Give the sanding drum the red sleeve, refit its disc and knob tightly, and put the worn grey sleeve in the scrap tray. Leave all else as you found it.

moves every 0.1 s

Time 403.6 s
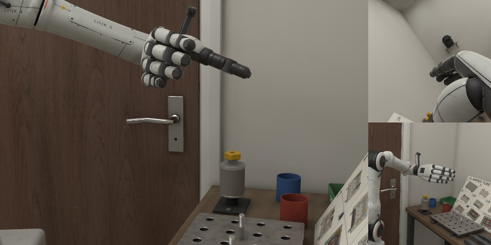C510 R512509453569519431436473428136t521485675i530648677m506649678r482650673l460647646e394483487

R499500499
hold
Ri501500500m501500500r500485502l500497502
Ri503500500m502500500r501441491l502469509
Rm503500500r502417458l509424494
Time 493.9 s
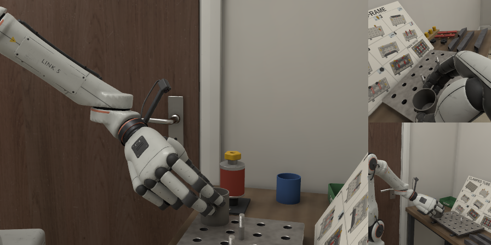C510 R512575471575566499499500400048t521531676i533600678m509600677r486557586l471557577e376483481

R500499500r499501496l500501497
hold
Rr500501497l500501497
R500498499
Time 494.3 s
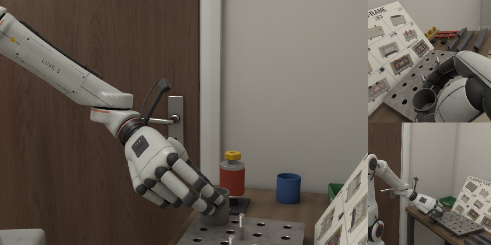C510 R512575471575566499499500400048t521531676i533600678m509600677r486558582l469558573e376483481

R500488499r500502498l500501498
R500476500
R501463502r499502499
R504454503
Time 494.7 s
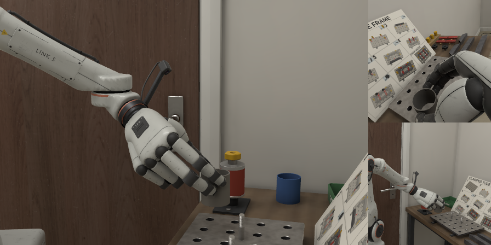C510 R512563471575566499499500400048t521531676i533600678m509600677r486560580l469559572e371483480

R507450506500499500500
R510449509500498499500
R515451513500498499500
R519453515500498500500
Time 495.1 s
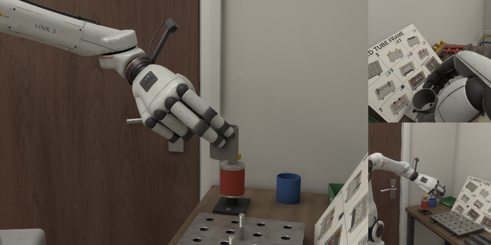C510 R517541476575566501501500400048t521531676i533600678m509600677r485561580l469559572e368484479

R524458518500498500500
R529461520500497499500
R534466523500497499500
R536472523500497499500
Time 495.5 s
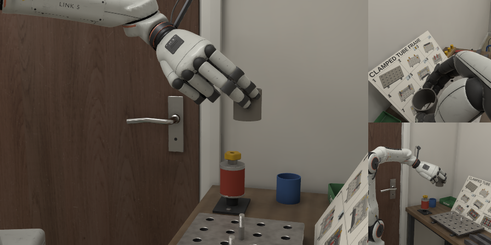C510 R530525485575566503504500400048t521531676i533600678m509600677r485561580l469559572e379482482

R540479523500497499500
R544485523500496499500
R547493522500496498500
R548500519500496498500
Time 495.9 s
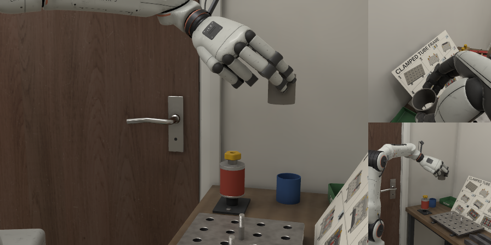C510 R550520495574567506509500400048t521531676i533600678m509600677r485561580l469559572e397483488

R548507515500496498500
R547513512501496498500
R545521510501497498500
R543527507500497498500
